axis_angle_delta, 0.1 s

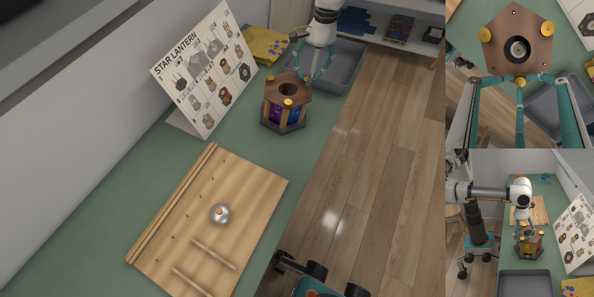R 413 -558 150, 0 0 -100, 28 -96 0, 32, tips 0 -22 199, 19 11 200, -19 11 200. Base. Camera 312 67 706, 33 -41 -85, -86 -51 -8

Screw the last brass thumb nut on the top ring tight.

position: 0.0 0.0 0.1; rotation: 0.01 0.01 1.00 3.0; thumb: 0.0 0.0 0.0; index: 0.0 0.0 0.0; middle: 0.0 0.0 0.0
base: 0.0 0.0 0.0
